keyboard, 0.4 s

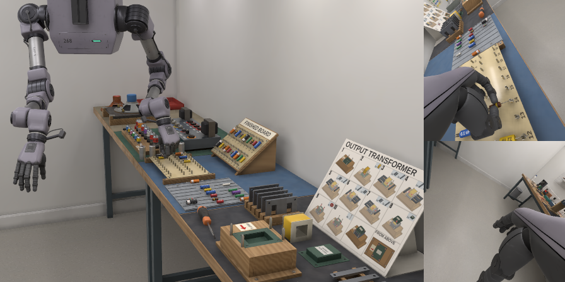R -595 615 1671, -1 100 0, -3 0 -100, 96, tips 15 -12 123, 26 105 124, 5 106 125, -16 106 122, -40 102 103. L -197 662 2131, -11 98 18, -54 -21 81, 0, tips 16 -37 108, 22 -55 109, 5 -45 63, -12 -42 56, -28 -39 51. Base. Camera 1516, 0 27 96, 100 -1 0

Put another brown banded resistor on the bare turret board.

L> a3 f5 w10
